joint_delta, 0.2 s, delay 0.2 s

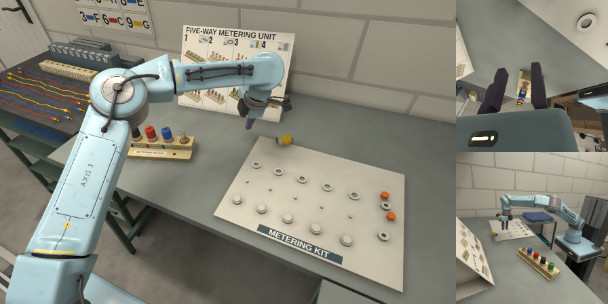R joints -16 60 -68 71 33 109 145, 675 -95 121, 8 26 -96, -73 -64 -23, 36. Torso joints 446. Base. Camera 118 -313 599, 63 33 -70, 42 -91 -5

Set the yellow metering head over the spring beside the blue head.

R686556562289504591517500 B500500500
